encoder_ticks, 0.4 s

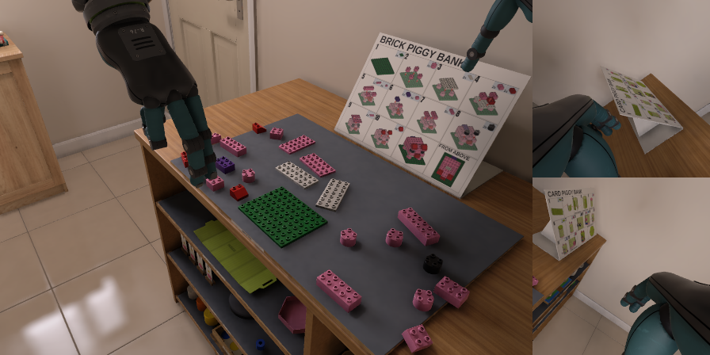R joints -62 38 49 144 54 -59 9, 292 -427 367, 0 0 -100, 100 0 0, 96, tips 15 -12 123, 23 106 124, 6 106 125, -10 40 68. L joints 66 21 -81 115 32 -98 85, 459 -29 406, 0 0 -100, -100 0 0, 96, tips 15 12 123, 21 -106 124, 4 -106 125, -13 -107 122. Torso joints 604. Base. Camera 680 -590 614, -66 49 -58, 60 80 -1
1344,2477,2610,3685,2660,1381,2154,96,15,-12,123,23,106,124,6,106,125,-10,40,68,2800,2284,1128,3355,2415,935,3013,96,15,12,123,21,-106,124,4,-106,125,-13,-107,122,604,0,0,2048

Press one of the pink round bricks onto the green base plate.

1412,2426,2502,3626,2666,1401,1970,70,15,6,124,24,86,125,6,90,125,-10,40,67,2799,2285,1128,3355,2415,935,3013,96,15,12,123,21,-106,124,4,-106,125,-13,-107,122,605,0,0,2048
